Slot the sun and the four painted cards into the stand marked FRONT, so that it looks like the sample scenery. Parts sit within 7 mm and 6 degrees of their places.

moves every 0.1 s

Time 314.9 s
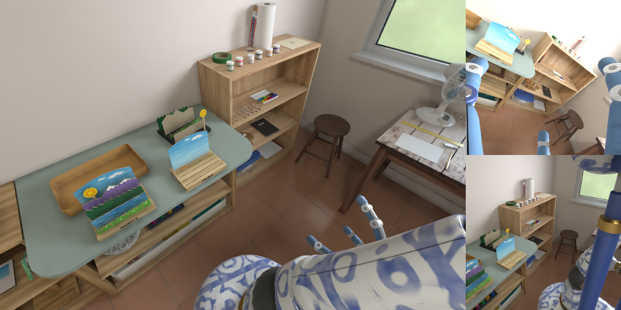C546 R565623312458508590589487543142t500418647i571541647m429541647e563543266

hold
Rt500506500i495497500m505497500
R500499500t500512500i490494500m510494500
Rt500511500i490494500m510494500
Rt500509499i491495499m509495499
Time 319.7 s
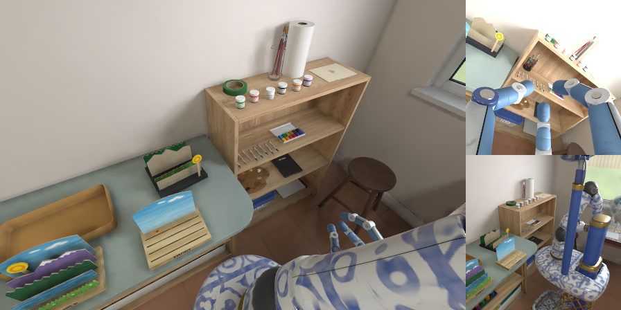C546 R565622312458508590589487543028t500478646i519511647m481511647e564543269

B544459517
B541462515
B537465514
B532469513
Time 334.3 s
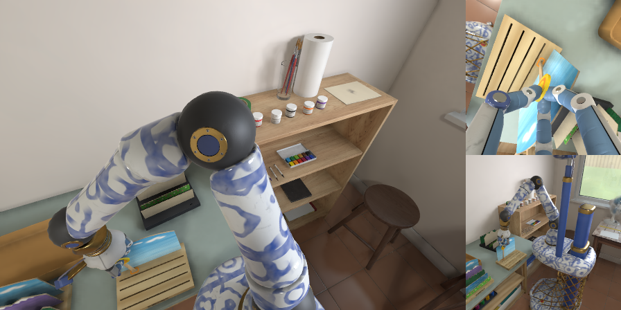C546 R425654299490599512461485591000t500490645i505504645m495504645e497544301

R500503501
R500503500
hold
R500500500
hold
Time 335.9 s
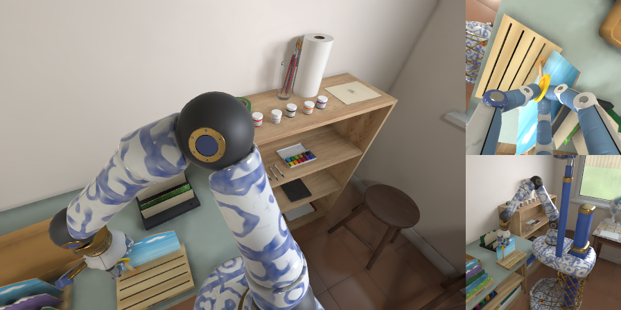C546 R425654299490599512461485591005t500487646i507506646m493506646e496544301

Rt500493500i507503500m493503500
Rm493503501
Rt500499501i504502501
R500498500t500501501
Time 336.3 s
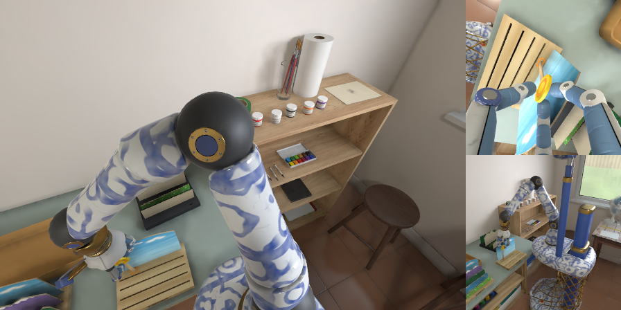C546 R425654299490599512461485591019t500481646i514509646m486509646e496544301

R501490499
R502482498500499500500t500501500i501500500
R503479500500494499500
R502480503500489499500
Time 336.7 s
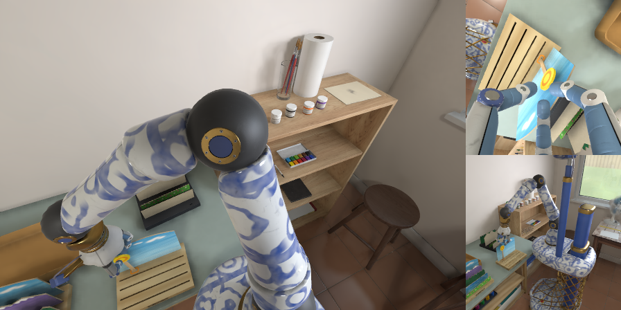C546 R426647299490599512455485588019t500482646i515509646m485509647e500542299

R500484508500481498500
R499486512500473497500t500497500i503501500m497501500
R499489514501469497500t500495500i505502500m495502500
R499492515501468498500i504502500e508506519
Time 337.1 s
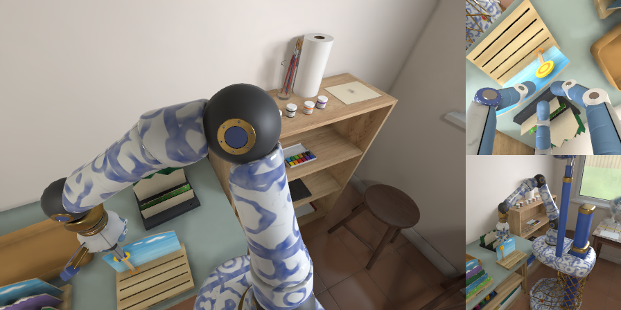C546 R426642304489599509424486563025t500479646i518510646m482510647e504542302

R499494515501467498500e507508523
R499494517501467498500m499501500e506510523
R499496516502468498500e506511522
R498497516502468499500
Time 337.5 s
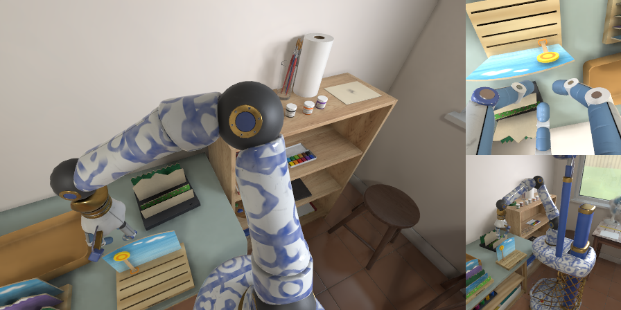C546 R425639311489599506403488520028t500477646i519511646m481511647e507546312

R498498518502467499500
R498498518502467499500
R497499519502467499500
R497499520502468499500e503518525
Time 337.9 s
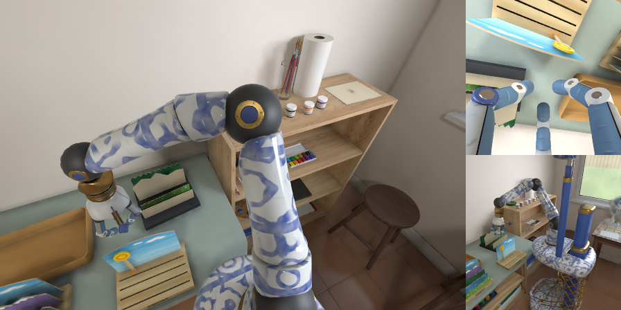C546 R423638319488599503405489471028t500477646i519511646m481511647e509552322

R497500520502468500500e503520525
R497501522502467500500
R496501524502467500500
R496500526502467501500
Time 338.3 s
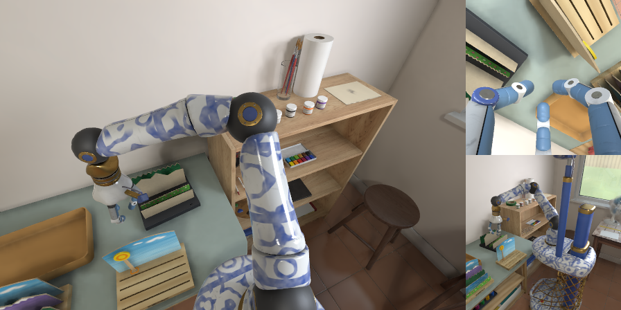C546 R421639328487599499430491429028t500477646i519511646m481511647e510561332

R496499530503467501500
R496498534503468501500e499525519
R495497541502468501500
R495496548502467502500
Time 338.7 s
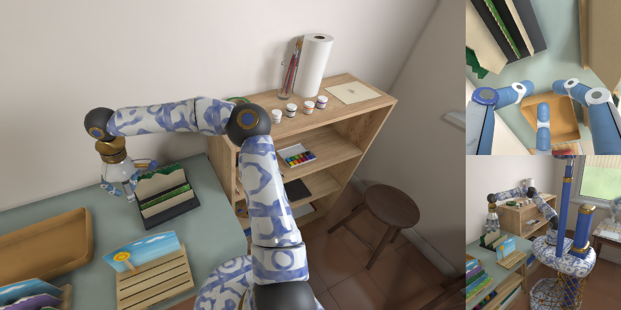C546 R419637345487599496472492404028t500477646i519511646m481511647e509572340

R496498553503467502500
R496501553503468502500
R497509548503468503500
R499517539503468503500e490528510
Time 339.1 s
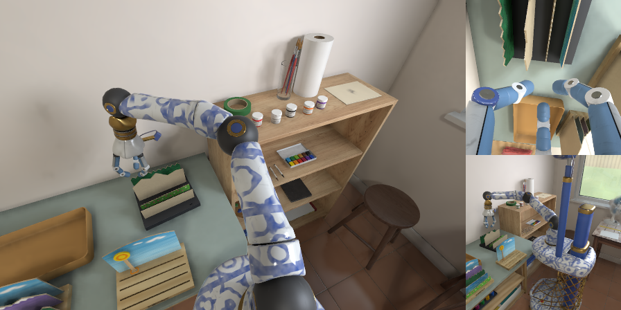C546 R417639366486599492520495402028t500477646i519511646m481511647e504583345

R500524530504470503500e493527509
R499528522503474503500
R499527512502483502500
R500522505502492501500
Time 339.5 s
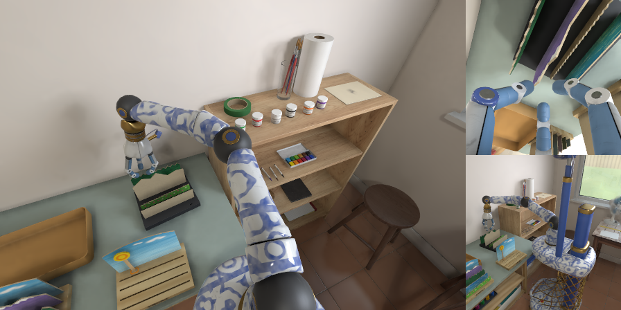C546 R416650374486599491550499414028t500477646i519511646m481511647e501594348

R500513501
hold
hold
hold
hold
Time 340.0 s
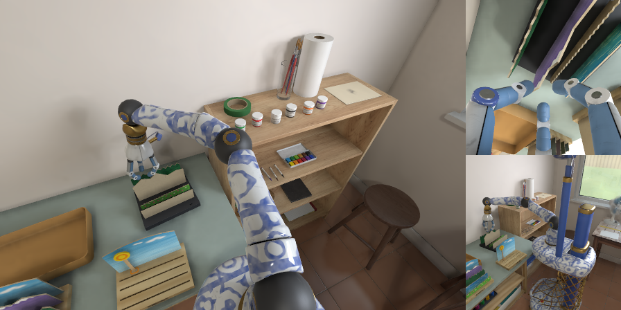C546 R416652374485599491551500414028t500477646i519511646m481511647e501595349

R498508498
R496516495501499501500
R496519496
R498519499t500502500i498499500m502499500
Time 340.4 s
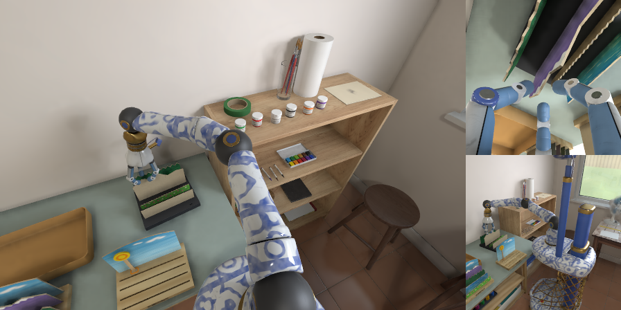C546 R415659373485599492552501415028t500477646i519511646m481511647e501597350

R499517500t500505500i496498500m504497500
R499514501i496498500
R500507501t500505500i496498500m504497500
Rt500505500i496498500m505498500
